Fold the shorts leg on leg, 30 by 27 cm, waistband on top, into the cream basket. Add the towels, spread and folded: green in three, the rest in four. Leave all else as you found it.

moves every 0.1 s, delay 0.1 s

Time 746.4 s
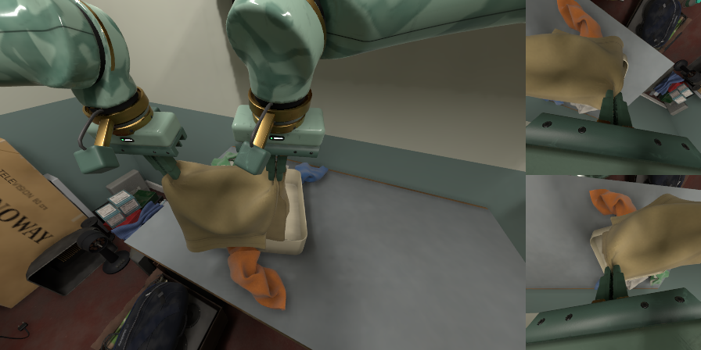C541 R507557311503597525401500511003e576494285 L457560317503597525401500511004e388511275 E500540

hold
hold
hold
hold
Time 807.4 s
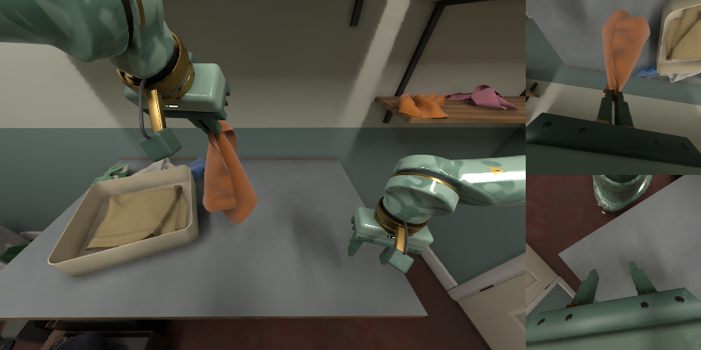C541 R559603296500600499404501526055e623524272 L479540326511577563401501516006e401502280 E500540

L501499498499500500500
L505500490497500501500
L511501480495500501500
L516503471492500501500
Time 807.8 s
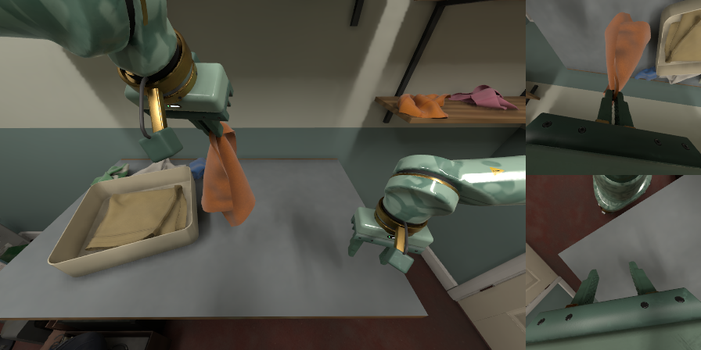C541 R559603296500600499404501526055e623524272 L480541324510579561401501516006e402501279 E500540

L519505466490500502500
L520507466489500502500
L518509469489500502500
L516510473489500502500
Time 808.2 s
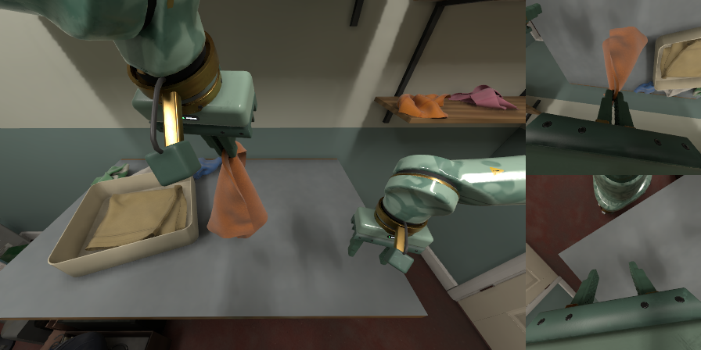C541 R559603296500600499404501526055e623524272 L488543310508587549401500516006e410494278 E500540

L514511477488500502500
L512515480488500502500
L511519484487501502500
L509525487486500502500
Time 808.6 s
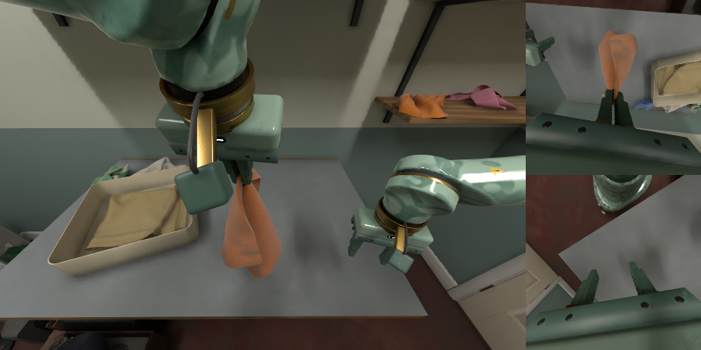C541 R559603296500600499404501526055e623524272 L494550300505594533401500516006e418491280 E500540

L507531490487500502500
L504531497490500501500
L501529505493500501500
L498526513495500500500
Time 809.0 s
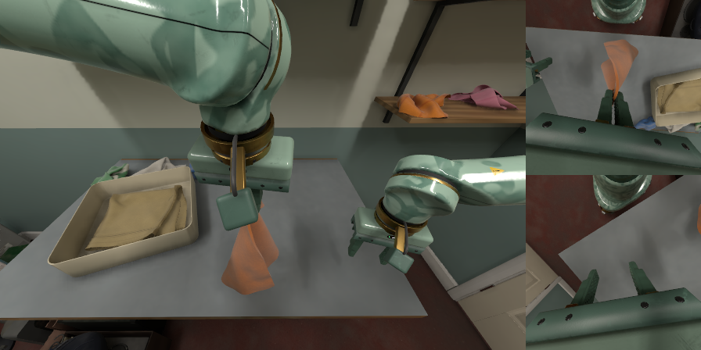C541 R559603296500600499404501526055e623524272 L497562298502599516401500516006e423497287 E500540

L496525519497500500500
L495524523497500500500
L495523525497500500500
L495523524498500500500
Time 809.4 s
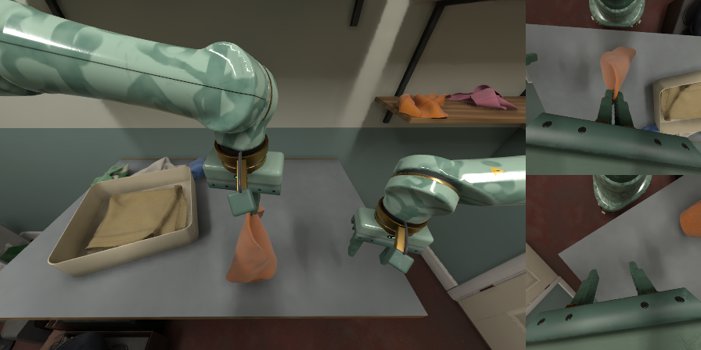C541 R559603296500600500404501526055e623524272 L495574307502599510401500516006e423506293 E500540

L495524522499500501500
L496524521
L496525521
L496525521
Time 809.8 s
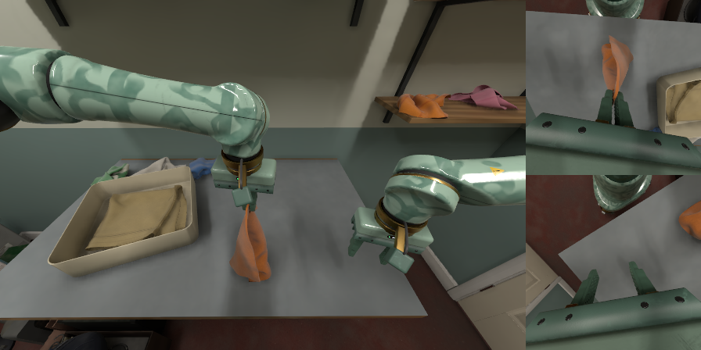C541 R559603296500600500404501526055e623524272 L493585316501600508401499516006e422515298 E500540

L496524521
L496524520
L497525520
L497525521
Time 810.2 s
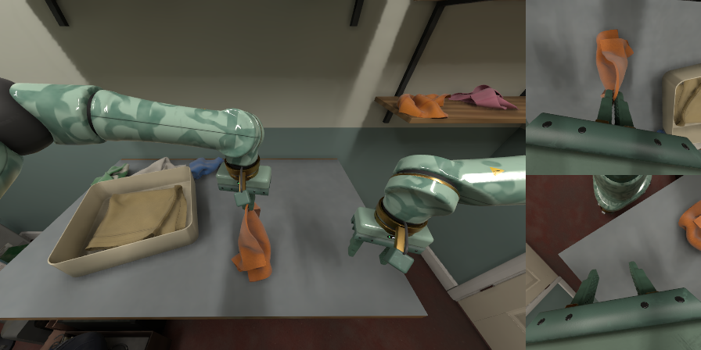C541 R559603296500600499404501526055e623524272 L492594325501600508401499516006e422524301 E500540

L496524521
L496523521
L496523522
L496522522
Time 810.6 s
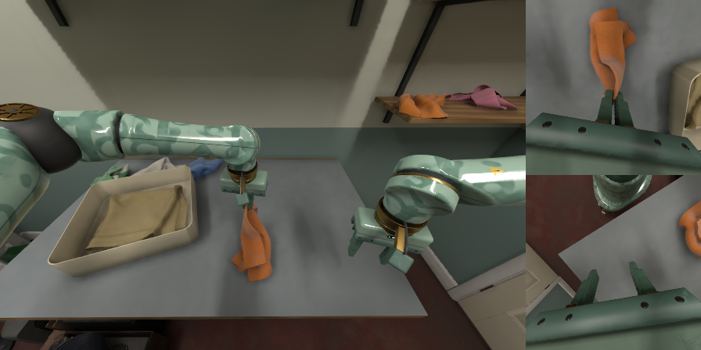C541 R559603296500600499404501526055e623524272 L490605334501600508401499516006e424533303 E500540

L496522522
L496521523501499499500
L496520524502500499500
L496519525503500499500
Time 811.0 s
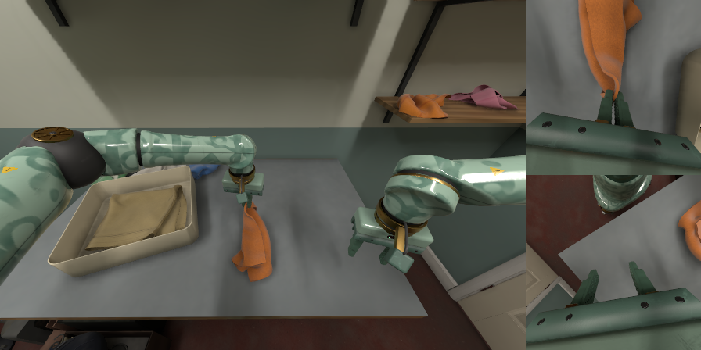C541 R559603296500600499404501526055e623524272 L488615344501600508401500516006e426542305 E500540

L496519526
L496519526503500500500
L495519526503500500500
L495518527503500499500
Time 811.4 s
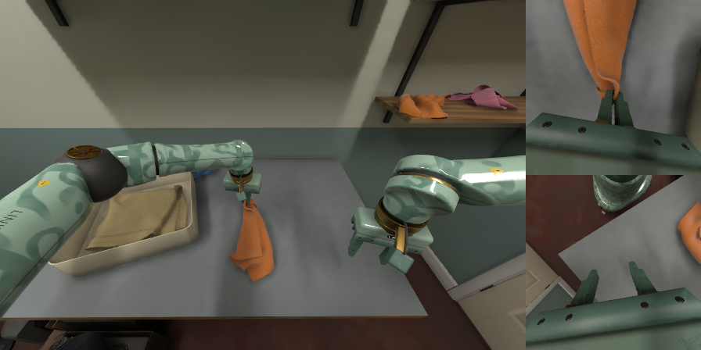C541 R559603296500600499404501526055e623524272 L486625357501599511401500516006e431550305 E500540

L495517527504500499500
L496517528
L496516528503499499500
L497512522503499499500
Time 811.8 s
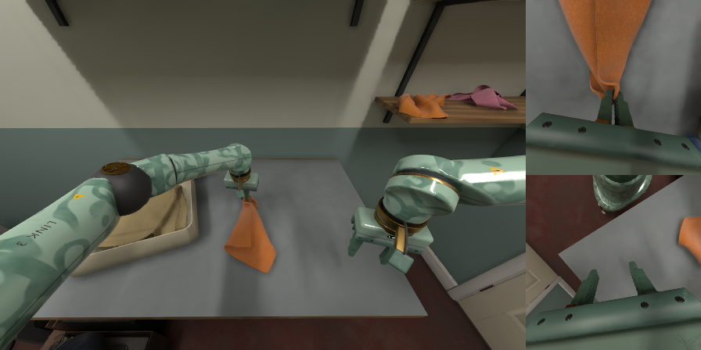C541 R559603296500600500404501526055e623524272 L484633369502599514401500516006e439558305 E500540

L498507514503500500500
L499502507
hold
hold
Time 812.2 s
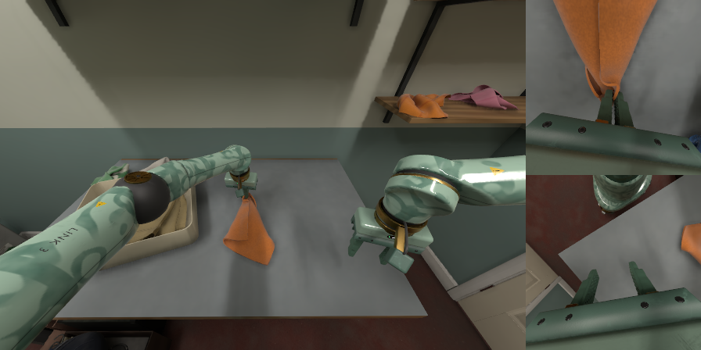C541 R559603296500600499404501526055e623524272 L483636374503599517401500516006e446563304 E500540

hold
hold
hold
L500500500500500500540
hold
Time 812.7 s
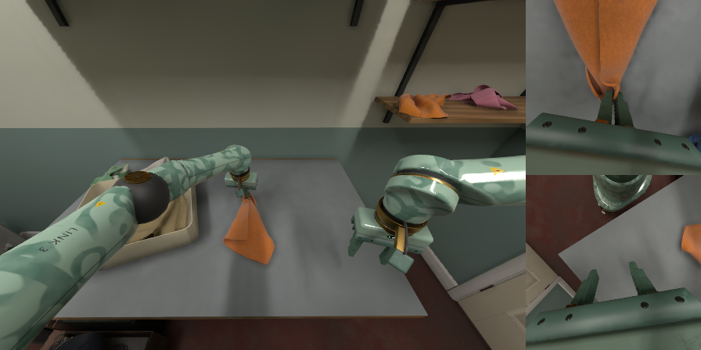C541 R559603296500600499404501526055e623524272 L483636374502598517401500516008e446562304 E500540

hold
hold
hold
hold
L500495499
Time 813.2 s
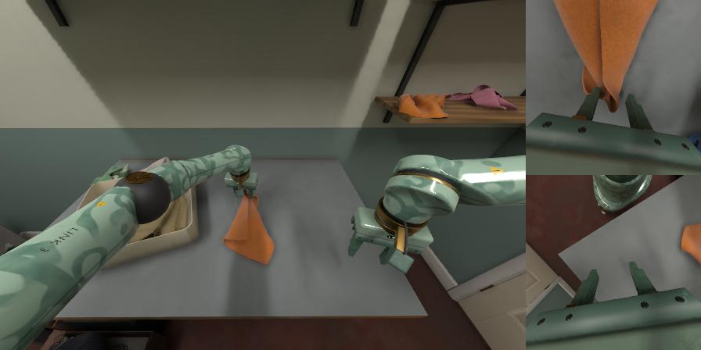C541 R559603296500600499404501526055e623524272 L483636374503599517401500516046e447563304 E500540

L500484500500501500500
L500473500
L501467499500502500500
L500469496500505500500
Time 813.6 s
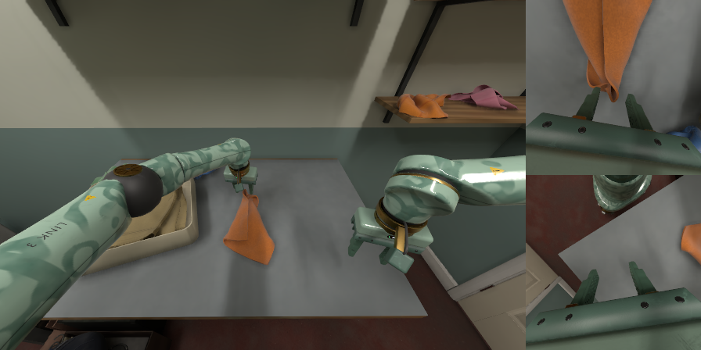C541 R559603296500600499404501526055e623524272 L483628374503598517401500517046e444559305 E500540

L500478488498510500500
L500487477496513501500
L500492466496514501500e472488499
L500494458496514501500
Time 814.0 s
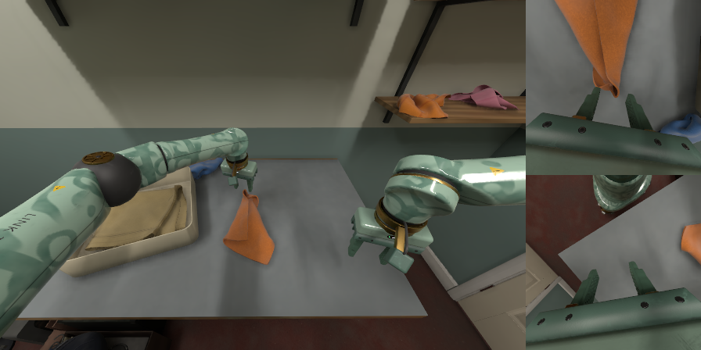C541 R559603296500600499404500526055e623524272 L483620367504599514405499532046e435553305 E500540

L501496455495514502500
L502500456495515503500
L503506459496514503500
L504512460496513504500
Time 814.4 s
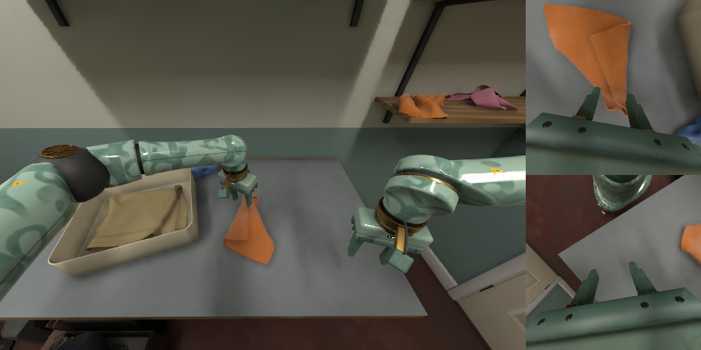C541 R559603296500600499404500526055e623524272 L484619349503600508414499552046e424549304 E500540

L505518460496513504500
L505520462497512504500
L503517471498509503500
L502511482498506502500
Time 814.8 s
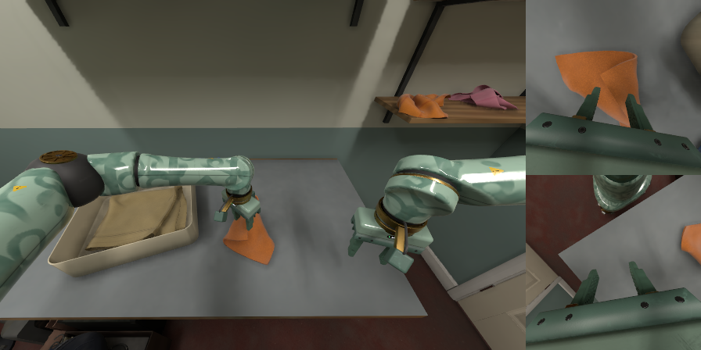C541 R559603296500600499404500526055e623524272 L485626334499600504424497565046e422551303 E500540

L501506491
hold
hold
L501503500
